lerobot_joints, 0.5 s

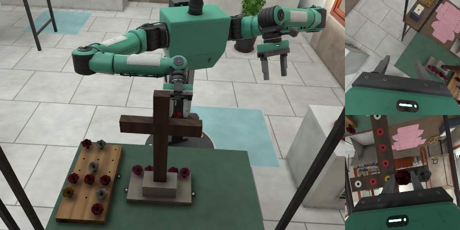R joints 101 55 -94 125 -147 89 89, 640 -287 1195, 86 -29 -43, 32 95 1, 44. L joints 116 29 -87 97 -94 94 72, 633 99 1303, 50 5 -87, 9 -100 0, 72. Torso joints 676. Base. Camera 1352 -564 1845, -72 26 -65, 31 95 4
{"right_j1.pos": 100.8, "right_j2.pos": 55.2, "right_j3.pos": -94.0, "right_j4.pos": 125.3, "right_j5.pos": -147.1, "right_j6.pos": 88.9, "right_j7.pos": 89.4, "right_grip.pos": 40, "left_j1.pos": 116.4, "left_j2.pos": 28.9, "left_j3.pos": -86.8, "left_j4.pos": 96.9, "left_j5.pos": -94.1, "left_j6.pos": 94.2, "left_j7.pos": 72.2, "left_grip.pos": 65, "t1.pos": 675.8, "forward.pos": 0.0, "left.pos": 0.0, "turn_left.pos": 0.0}

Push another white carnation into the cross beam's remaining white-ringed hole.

{"right_j1.pos": 95.6, "right_j2.pos": 64.0, "right_j3.pos": -93.1, "right_j4.pos": 131.5, "right_j5.pos": -140.2, "right_j6.pos": 89.7, "right_j7.pos": 100.9, "right_grip.pos": 49, "left_j1.pos": 116.3, "left_j2.pos": 28.9, "left_j3.pos": -86.8, "left_j4.pos": 96.9, "left_j5.pos": -94.1, "left_j6.pos": 94.1, "left_j7.pos": 72.2, "left_grip.pos": 65, "t1.pos": 676.5, "forward.pos": 0.0, "left.pos": 0.0, "turn_left.pos": 0.0}
